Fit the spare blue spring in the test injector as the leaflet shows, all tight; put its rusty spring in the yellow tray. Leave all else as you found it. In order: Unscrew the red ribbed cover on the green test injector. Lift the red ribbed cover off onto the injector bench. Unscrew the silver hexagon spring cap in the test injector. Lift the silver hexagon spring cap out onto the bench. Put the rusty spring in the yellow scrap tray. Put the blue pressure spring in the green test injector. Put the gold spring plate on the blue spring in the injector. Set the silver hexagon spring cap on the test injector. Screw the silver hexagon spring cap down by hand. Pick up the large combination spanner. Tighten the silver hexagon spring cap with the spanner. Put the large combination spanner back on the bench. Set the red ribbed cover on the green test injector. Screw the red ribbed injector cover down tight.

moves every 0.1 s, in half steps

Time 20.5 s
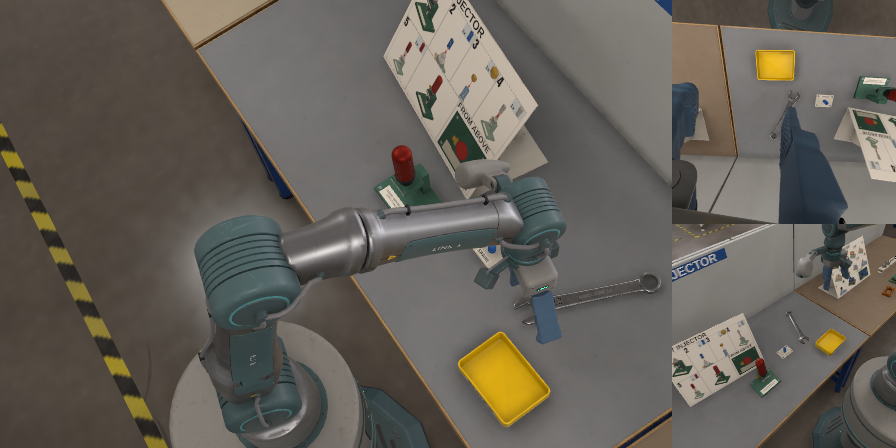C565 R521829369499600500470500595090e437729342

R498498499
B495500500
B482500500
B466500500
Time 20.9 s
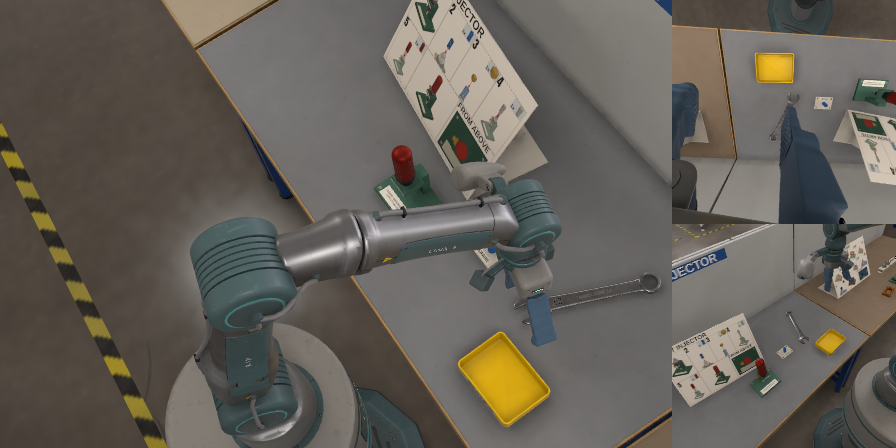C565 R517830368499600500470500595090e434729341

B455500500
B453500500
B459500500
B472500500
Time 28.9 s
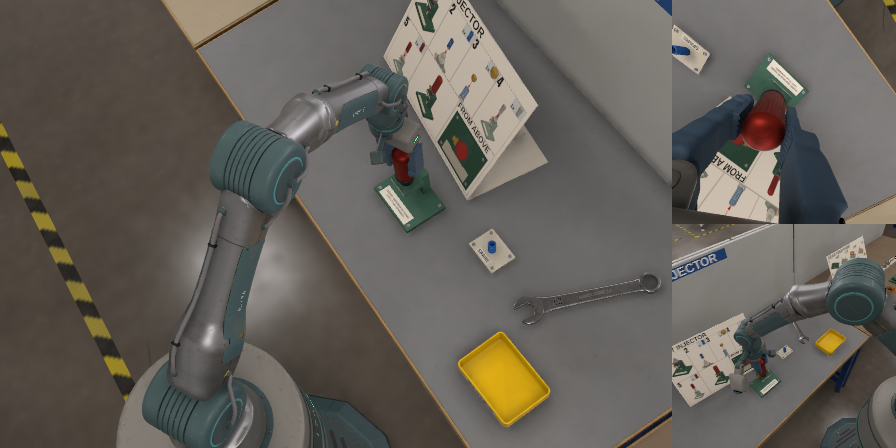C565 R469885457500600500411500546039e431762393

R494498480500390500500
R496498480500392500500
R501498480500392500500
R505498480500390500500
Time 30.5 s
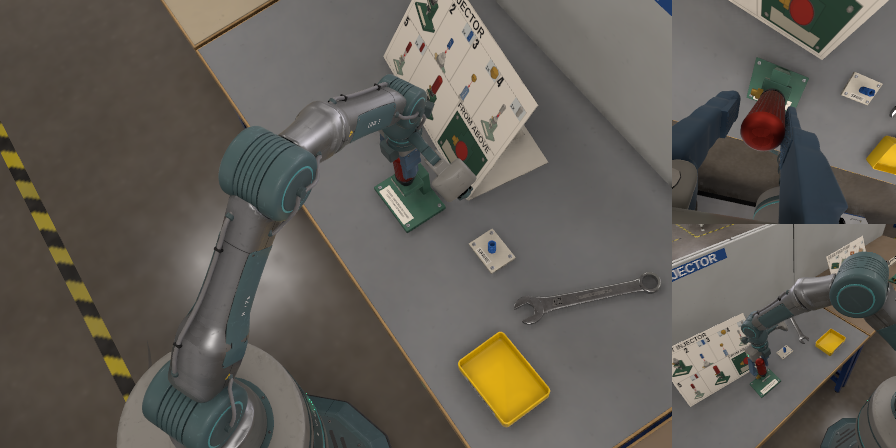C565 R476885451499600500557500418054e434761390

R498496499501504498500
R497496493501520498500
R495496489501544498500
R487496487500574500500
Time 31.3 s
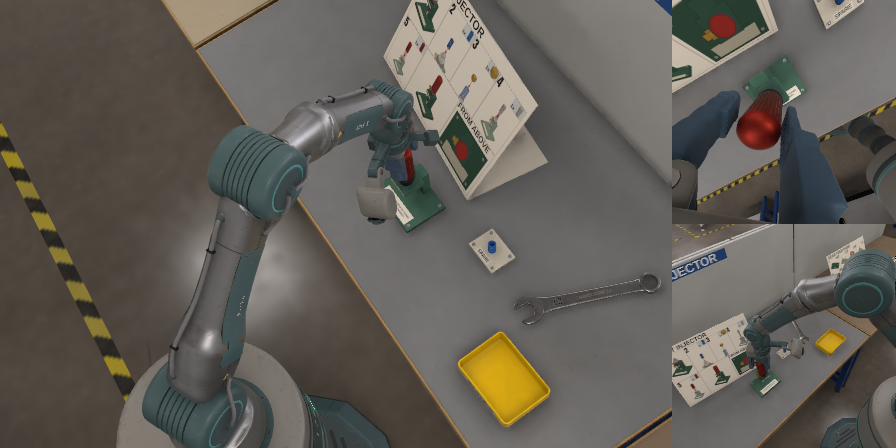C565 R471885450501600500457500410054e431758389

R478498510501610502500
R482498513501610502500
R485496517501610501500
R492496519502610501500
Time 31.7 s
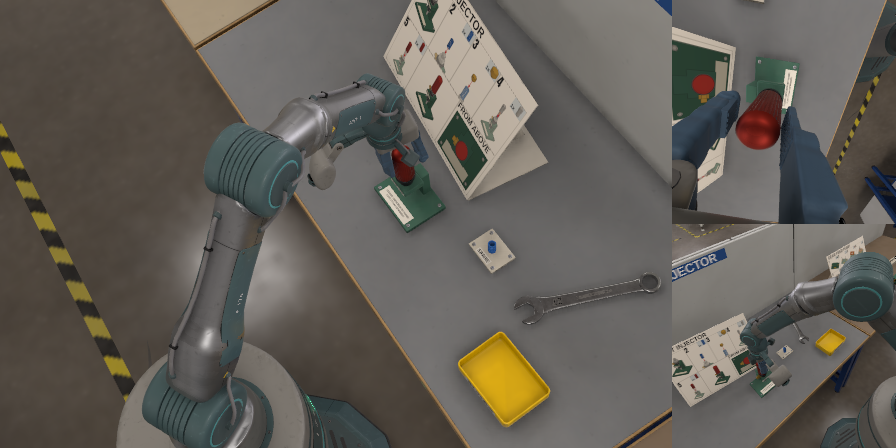C565 R468885453500600500404500471054e430759390

R496498520502610501500
R500498520502608500500
R504496520500608500500
R508496517500610502500
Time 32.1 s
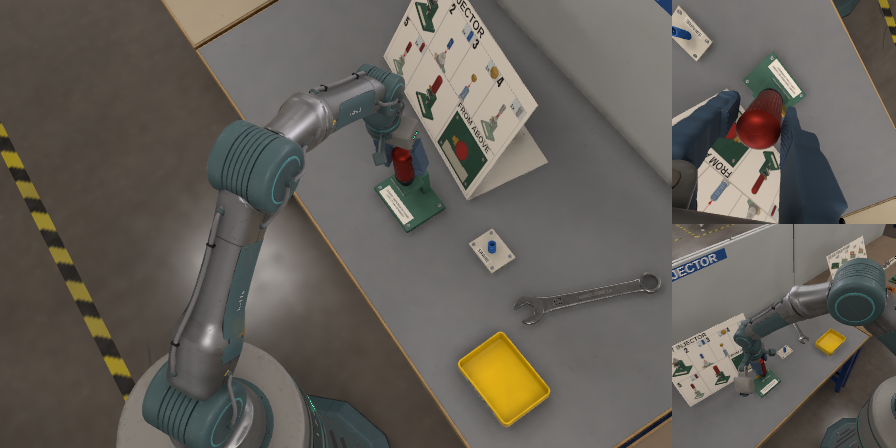C565 R469885458500600499414500551054e430761393

R511496515503610501500
R517496512502610499500
R519498509501610498500
R521498503503610499500
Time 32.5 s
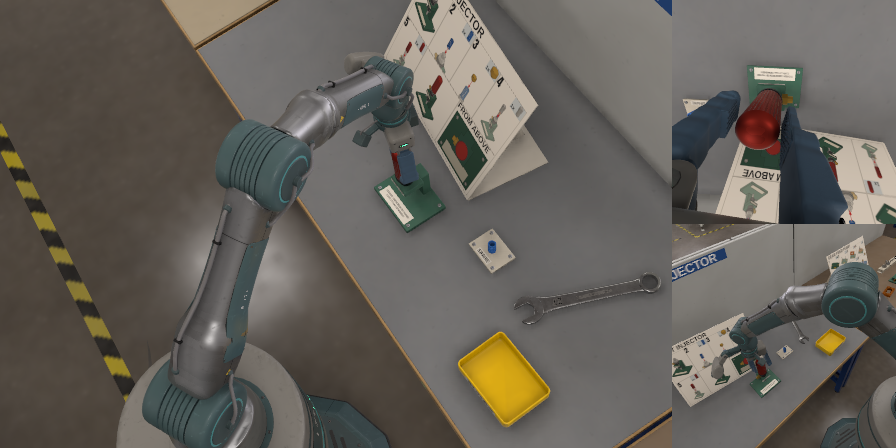C565 R472885461500600499481500598054e432764395

R521496498503608499500
R521496494502608500500
R519498490500610500500
R518498484500610500500
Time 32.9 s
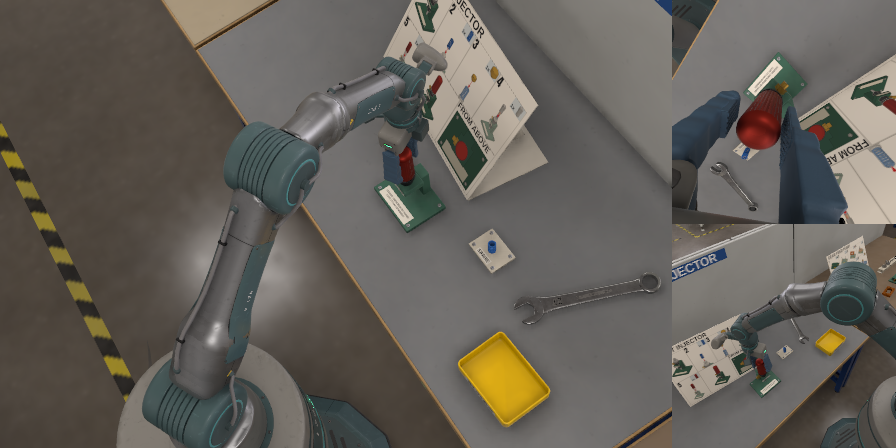C565 R477885460499600500560501580054e434766394

R513496483502604499500
R505496482501584499500
R498498483498558499460
R496498491498530499460
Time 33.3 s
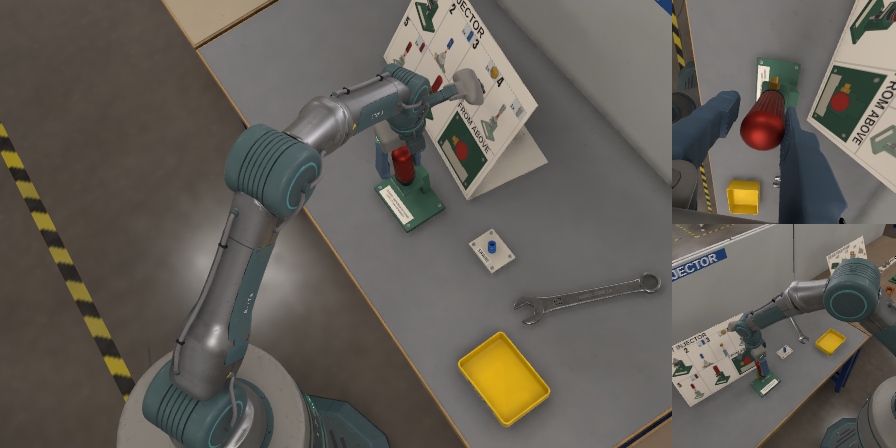C565 R478885457500600500593500536049e435764392

R497496497500508500460
R497496497500500500460
hold
R499496497
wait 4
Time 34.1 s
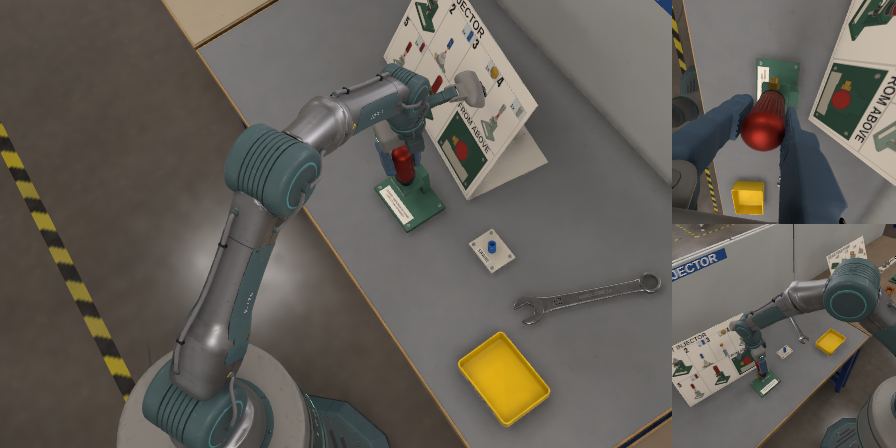C565 R478886457499600500594501535039e435764392

R497496501501478498500
R494496504501454498500
R490496507501426498500
R488496509501402498500
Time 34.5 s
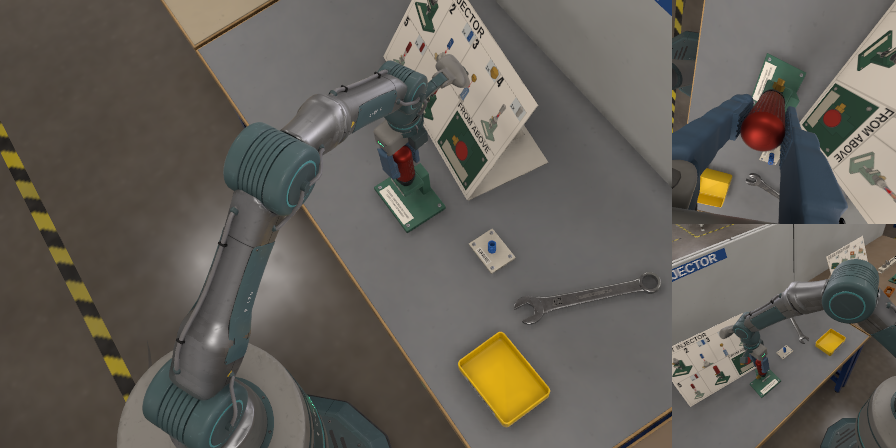C565 R477885458499600500571500570039e435765393

R484496507501392498500
R483496504502390499500
R480496501501390497500
R481496497501390498500
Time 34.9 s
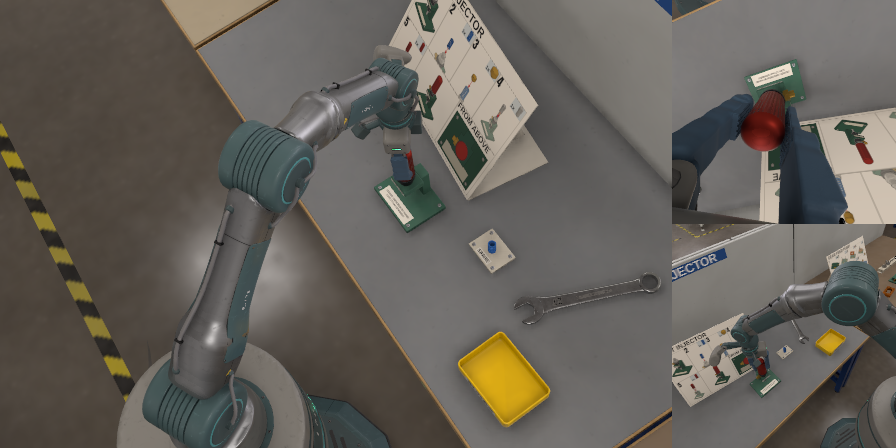C565 R474885460500600500506500600039e433764394

R482496493502390500500
R483496489500390500500
R484496485500390500500
R486496484500392500500
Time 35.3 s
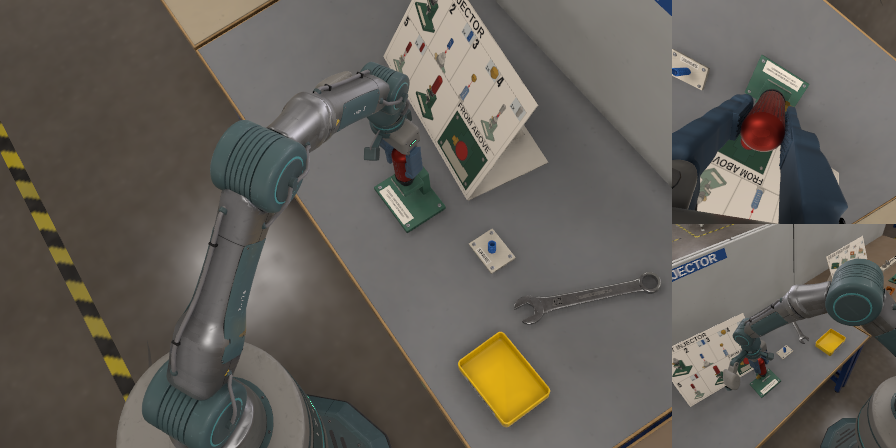C565 R470885458500600500430500571039e431762393

R490496482500392500500
R494496480500390500500
R498496479500390500500
R503496479500392500500
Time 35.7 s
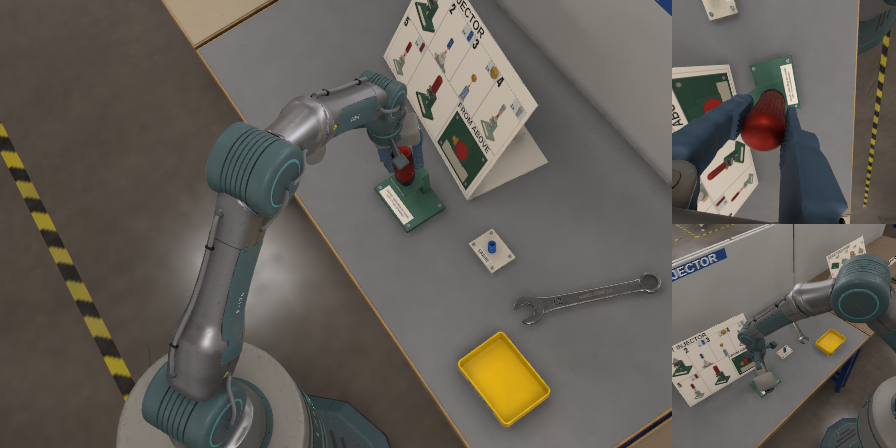C565 R469885454500600500401500486039e430760391

R505496480500392500500
R509496482499390498500
R512496484499390497500
R516496487500390497500
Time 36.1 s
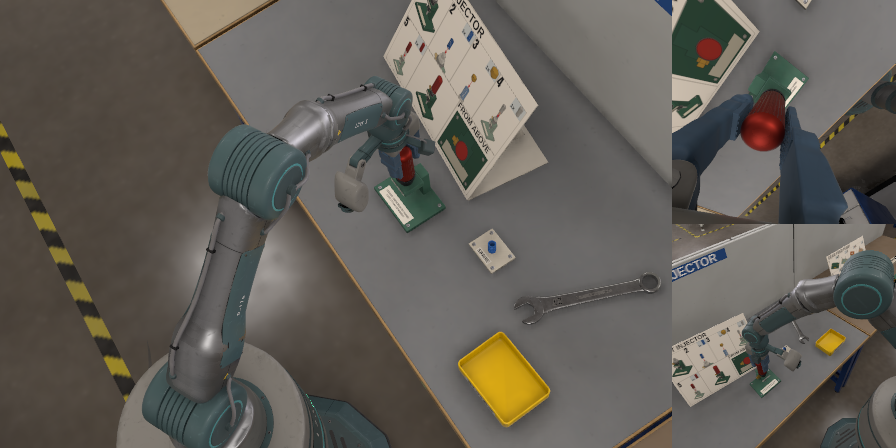C565 R471885451499600501444500417039e431759389

R516496492500390497500
R518496495499392498500
R518496499499392496500
R518496501500394496500
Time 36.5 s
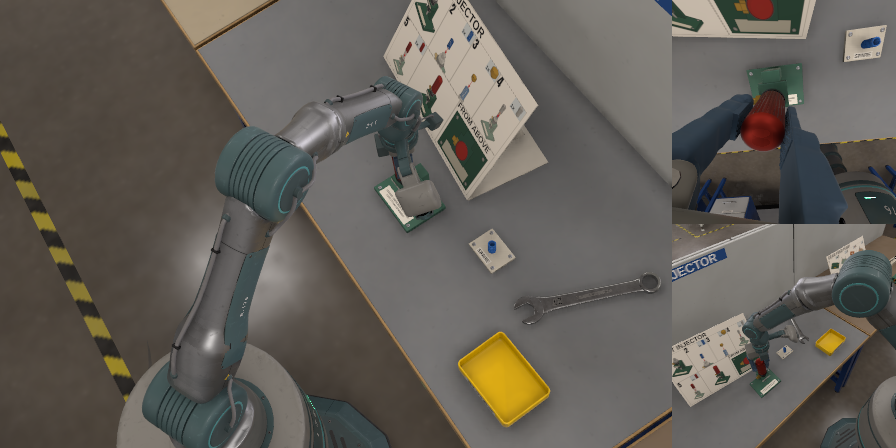C565 R475885450498600500523500403039e433760389

R514496502501416496500
R508496503501442496515
R504496500502470496500
hold
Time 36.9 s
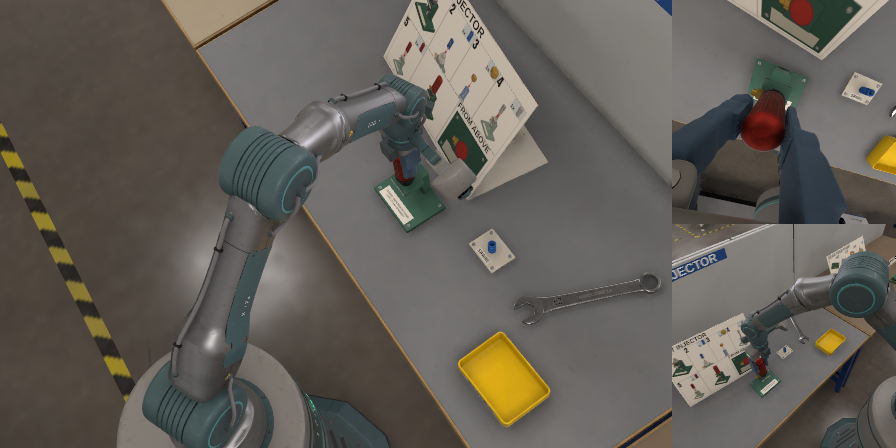C565 R477885451499600500557500418045e434761389

hold
hold
hold
R497498498500504500500
